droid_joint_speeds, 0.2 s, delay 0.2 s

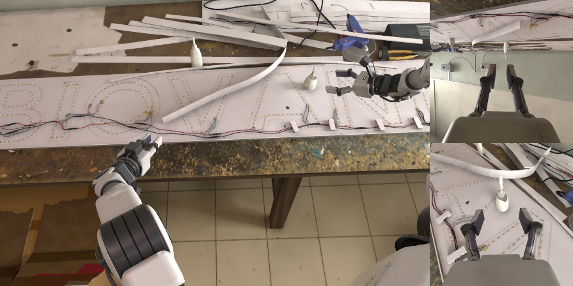R joints 101 66 71 87 -52 26, 523 -681 87, 88 17 -44, 19 -98 1, 70. L joints 107 -16 65 102 -44 -130, 738 -71 208, 39 -78 -49, 89 46 -2, 22. Torso joints 826. Camera 228 135 1067, 38 -32 -87, -72 -70 -5

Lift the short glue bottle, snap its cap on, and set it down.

[0.02, 0.02, 0.01, -0.02, 0.01, -0.01, 0.27, 0.01, 0.00, 0.01, 0.01, 0.00, 0.00, 0.77, 0.000]
